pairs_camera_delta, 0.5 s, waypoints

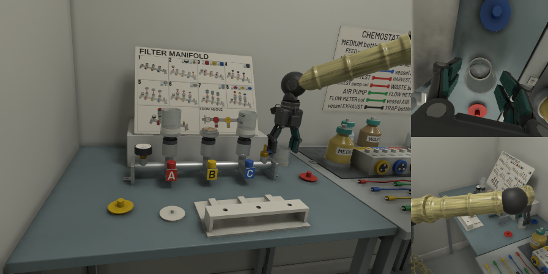R 286 39 968, -8 95 29, 97 1 23, 74. Camera 362, 8 -95 -29

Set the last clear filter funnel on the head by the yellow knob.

position x=+0 y=+7 z=+1 rotation rx=+0.1 ry=+0.0 rz=+0.1 grip=-29
